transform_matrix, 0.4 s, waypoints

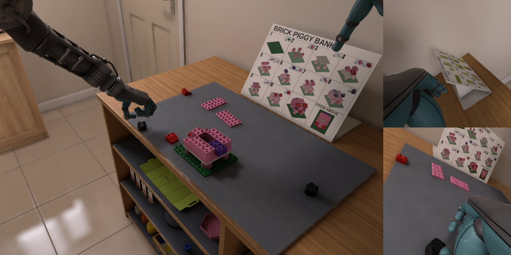R -105 -220 54, 1 3 -100, 45 89 3, 15, tips 17 26 106, 18 69 108, 6 43 74, -10 40 66. L 459 -29 406, 0 0 -100, -100 0 0, 96, tips 15 12 123, 21 -106 124, 4 -106 125, -13 -107 122. Base. Camera 680 -590 614, -66 49 -58, 60 80 -1
right matrix: -0.893 0.450 0.008 -0.105 0.450 0.892 0.034 -0.220 0.008 0.034 -0.999 0.054; gripper: 0.015; thumb: 0.017 0.026 0.106; index: 0.018 0.069 0.108; middle: 0.006 0.043 0.074; ring: -0.010 0.040 0.066
left matrix: 0.000 -1.000 0.000 0.459 -1.000 0.000 0.000 -0.029 0.000 0.000 -1.000 0.406; gripper: 0.096; thumb: 0.015 0.012 0.123; index: 0.021 -0.106 0.124; middle: 0.004 -0.106 0.125; ring: -0.013 -0.107 0.122
base: 0.000 0.000 0.000

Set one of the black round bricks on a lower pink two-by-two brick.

right matrix: -0.893 0.450 0.009 -0.106 0.450 0.893 0.034 -0.219 0.007 0.034 -0.999 0.027; gripper: 0.009; thumb: 0.017 0.030 0.105; index: 0.018 0.065 0.107; middle: 0.006 0.044 0.074; ring: -0.009 0.040 0.066
left matrix: 0.000 -1.000 -0.001 0.459 -1.000 0.000 0.000 -0.029 0.000 0.001 -1.000 0.406
